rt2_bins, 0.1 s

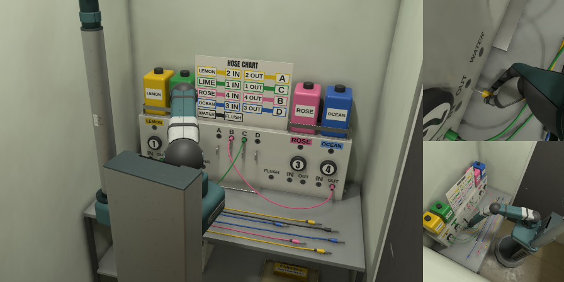R 625 342 71, 33 74 -59, 13 -65 -75, 4, tips 14 32 125, 16 57 126, 7 45 62. Base. Camera -816 -519 1072, 80 39 -45, 45 -89 1

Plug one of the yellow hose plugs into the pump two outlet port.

0 131 126 129 122 135 128 255 128 128 128 128 128 128 128 128 128 128 128 128
